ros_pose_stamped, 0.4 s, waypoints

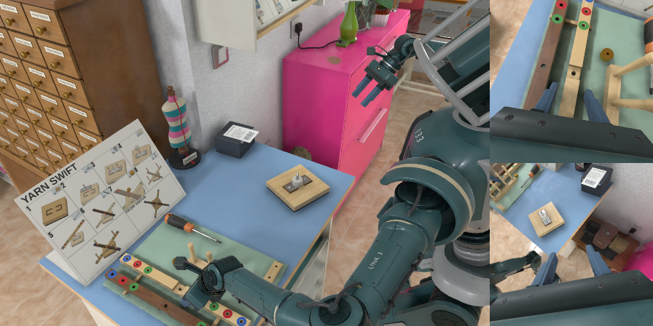R 401 -247 238, 38 52 -77, 81 -59 0, 55. L 438 540 38, 57 10 -82, 16 -99 -1, 51. Base. Camera -50 834 909, 52 -57 -64, -77 -64 -6
right_pose: {position: {x: 0.4013, y: -0.2468, z: 0.2377}, orientation: {x: -0.838, y: -0.425, z: -0.305, w: 0.155}}
right_gripper: {position: 0.0548}
left_pose: {position: {x: 0.4383, y: 0.5400, z: 0.0375}, orientation: {x: -0.951, y: -0.074, z: -0.300, w: 0.027}}
left_gripper: {position: 0.0506}
base: {forward: 0.0000, left: 0.0000, turn_left: 0.000}

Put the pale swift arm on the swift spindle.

left_pose: {position: {x: 0.4392, y: 0.5410, z: 0.0330}, orientation: {x: -0.951, y: -0.073, z: -0.300, w: 0.026}}
left_gripper: {position: 0.0106}
base: {forward: -0.0001, left: 0.0000, turn_left: 0.000}
